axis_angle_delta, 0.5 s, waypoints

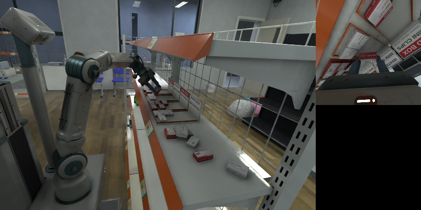R 493 320 1019, 67 -17 -73, 60 70 39, 47. Base. Camera 290 -560 1280, 22 90 -38, 98 -21 5

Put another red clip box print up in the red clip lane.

position: 0.4 9.5 -1.2; rotation: -0.57 -0.12 0.81 43.2; gripper: 3.7
base: 0.0 0.0 0.0
